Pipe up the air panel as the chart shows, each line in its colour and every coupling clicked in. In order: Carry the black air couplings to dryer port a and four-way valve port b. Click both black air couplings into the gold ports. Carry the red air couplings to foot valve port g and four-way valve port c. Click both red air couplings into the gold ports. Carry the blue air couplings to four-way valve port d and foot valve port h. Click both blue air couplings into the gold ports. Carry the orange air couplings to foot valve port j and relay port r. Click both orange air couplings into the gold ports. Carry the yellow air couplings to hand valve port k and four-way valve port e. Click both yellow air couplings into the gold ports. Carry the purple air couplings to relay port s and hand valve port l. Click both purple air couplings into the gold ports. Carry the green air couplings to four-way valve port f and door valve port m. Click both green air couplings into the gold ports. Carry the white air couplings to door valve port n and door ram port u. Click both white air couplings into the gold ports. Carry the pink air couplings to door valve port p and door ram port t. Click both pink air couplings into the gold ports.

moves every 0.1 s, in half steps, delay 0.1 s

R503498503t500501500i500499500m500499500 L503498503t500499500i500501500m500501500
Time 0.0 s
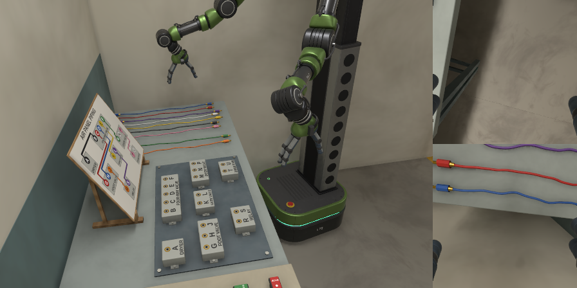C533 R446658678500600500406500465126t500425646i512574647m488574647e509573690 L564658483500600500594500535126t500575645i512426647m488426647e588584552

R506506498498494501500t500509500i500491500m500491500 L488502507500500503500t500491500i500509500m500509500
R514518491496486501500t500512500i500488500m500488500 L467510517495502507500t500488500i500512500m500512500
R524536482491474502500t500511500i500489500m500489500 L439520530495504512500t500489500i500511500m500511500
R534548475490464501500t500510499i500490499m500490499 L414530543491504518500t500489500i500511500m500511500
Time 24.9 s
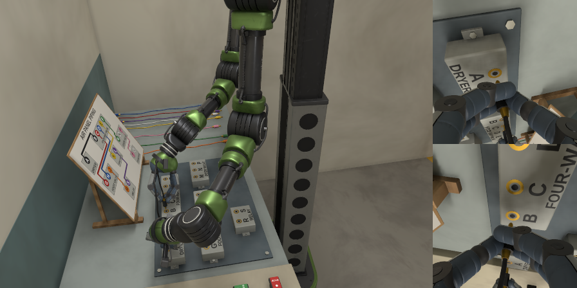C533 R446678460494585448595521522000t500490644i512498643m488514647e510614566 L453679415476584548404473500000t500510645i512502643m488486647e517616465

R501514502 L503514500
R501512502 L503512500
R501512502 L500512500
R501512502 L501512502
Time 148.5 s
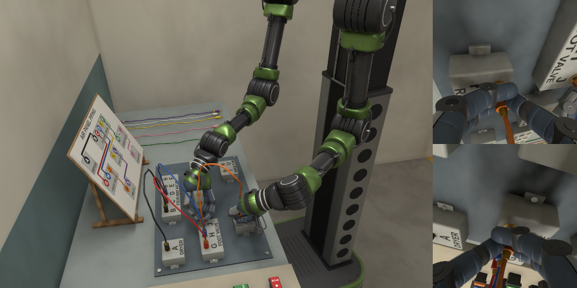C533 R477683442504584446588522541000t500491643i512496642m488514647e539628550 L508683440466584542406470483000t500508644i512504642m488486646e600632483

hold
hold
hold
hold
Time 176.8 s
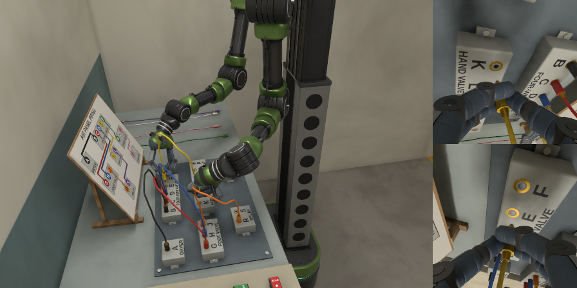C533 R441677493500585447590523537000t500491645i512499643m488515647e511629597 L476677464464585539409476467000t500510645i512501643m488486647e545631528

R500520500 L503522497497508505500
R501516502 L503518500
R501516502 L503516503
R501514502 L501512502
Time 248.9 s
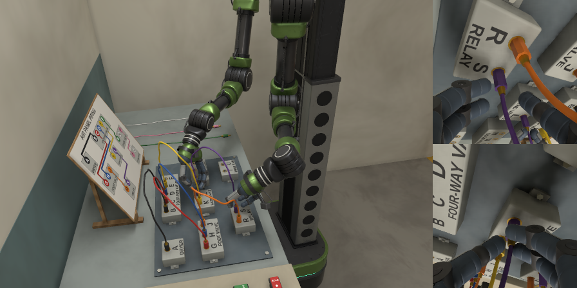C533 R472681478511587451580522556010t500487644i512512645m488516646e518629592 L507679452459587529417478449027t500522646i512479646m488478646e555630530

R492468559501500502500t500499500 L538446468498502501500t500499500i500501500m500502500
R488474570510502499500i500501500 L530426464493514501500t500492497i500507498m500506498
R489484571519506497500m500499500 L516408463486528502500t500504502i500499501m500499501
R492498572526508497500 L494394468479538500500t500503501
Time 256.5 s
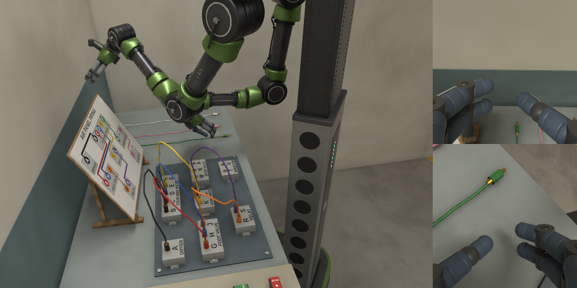C533 R483683569554581522576464445023t500479646i512519646m488519647e550632565 L371610565428569488492509599022t500520645i512481647m488481647e468616506

R539502540517510483500 L480624576481518511500
R539500540517510483500 L483632564482516507500
R539502540514510483500 L485636554484516506500
R539502538514510483500 L489642540485516504500
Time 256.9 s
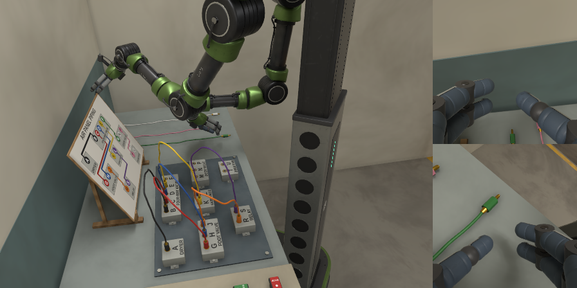C533 R488683575562574526570463438023t500479646i512519646m488519647e551633566 L368627577424563487499519598022t500520645i512481647m488481647e470615509

R539502538514510483500 L492644528487518506500
R538500536516508484500 L497648515487518506500
R539500538516508484500 L503648503487516506500
R539500538514508486500 L506648492488516507500
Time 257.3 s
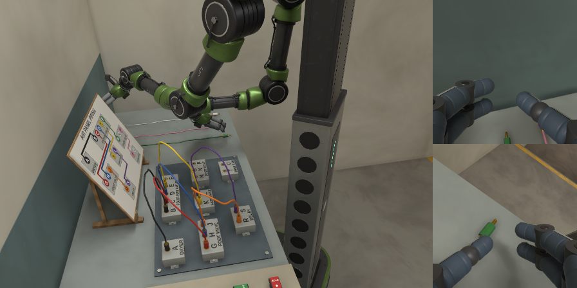C533 R495683582571565528562462431023t500479646i512519646m488519647e552633566 L366652583420559489508528596022t500520645i512481647m488481647e470615510

R538500536513508484500 L511644483490516506500
R534500531511508485500 L515628477491514508500
R530500527511508488500 L515606474492512506500
R522500520508506491500 L513574478495508507500
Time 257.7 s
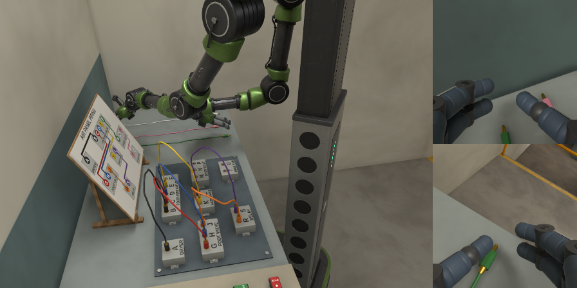C533 R501683588577557528555462426023t500479646i512519646m488519647e553633567 L368675581417555492514535593022t500520645i512481647m488481647e470615509

R516500513 L510548484497506505500
L507526489
R504498502502500499500
hold
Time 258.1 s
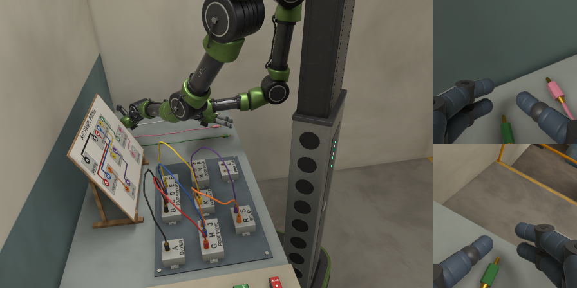C533 R503683590580554528553462424023t500479646i512519646m488519647e553633567 L369683578415553493516537591022t500520645i512481647m488481647e471616509

L502498499
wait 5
L500496500
hold
hold
hold
R495506497502498499500 L510504494
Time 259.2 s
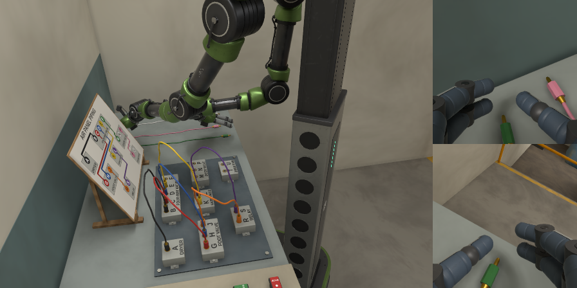C533 R503683590580553529553462424023t500479646i512519646m488519647e553633567 L369683578415553494516537591022t500520645i512481647m488481647e470615509

R485514494502496499500 L521510488
R474524491500494500500 L530522480
R470534489500494500500 L533532477500498500500
R477544491500494500500 L529542481
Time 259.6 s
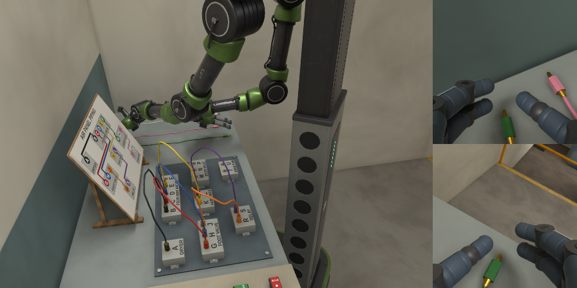C533 R501685589580553530554462424023t500479646i512519646m488519647e551633567 L371685577415553494516537591022t500520645i512481647m488481647e472617507

R485550494 L521550488
R495548497 L510550494
R499542498 L506542498
R502532499 L504530499
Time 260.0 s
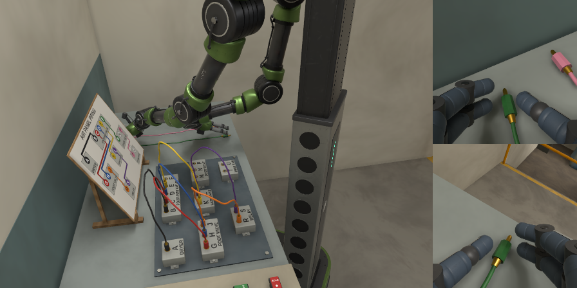C533 R498691588579552532555462426023t500479646i512519646m488519647e546632566 L374691575416553493516537591022t500520645i512481647m488481647e473618507

R502522499 L504518499
L503510497
hold
Rt500496501
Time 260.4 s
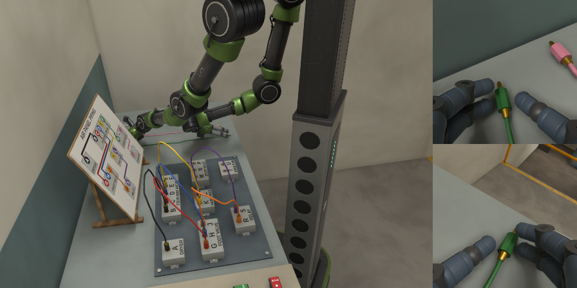C533 R498696589579552533555463425019t500482644i512519646m488519647e544631566 L374695575415552493515537592021t500519645i512481647m488481647e471615510

Rt500496502 Lt500503501
Rt500495502 Lt500504502
Rt500494502
Rt500501502i500496501m500494500 Lt500498501i500505500m500505500
Rt500502501i500496500 Lt500497501
Ri500495500m500494500 Lt500496501i500505500m500505500
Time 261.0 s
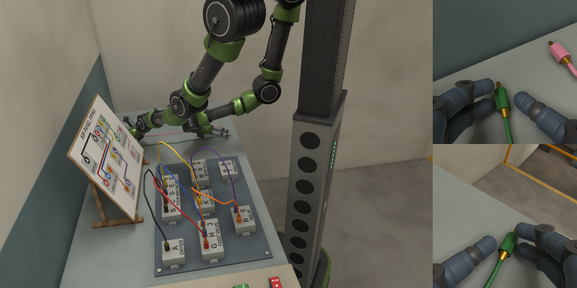C533 R498696589579552533556464425018t500483644i512518647m488518647e544632566 L375695575415552493515537592019t500518645i512481647m488481647e471615510

Rt500500501i500494500 Lt500497501i500505500m500505500
Rt500497501i500495500m500499499 Lt500497501i500505500m500505500
Ri500495500 Lt500501501i500505500m500501500
Ri500494500 Lt500502500i500505500m500500499
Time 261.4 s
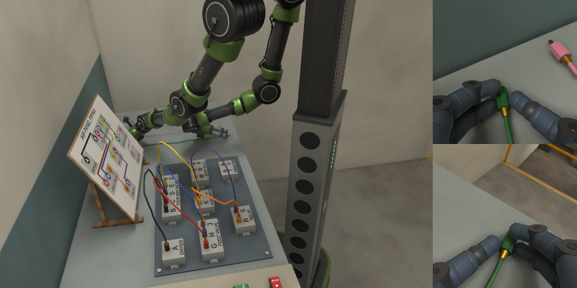C533 R497696589579552533556463426010t500487644i512512647m488515648e544632566 L375696575415553493516537592008t500512645i512488647m488486647e471615510

Ri500495500 Li500505500
Ri500494500 Li500505500
Rt500506498i500494497m500492497 Lt500495498i500503498m500506498
Rt500516493i500488493m500484494 Lt500485493i500510494m500514495
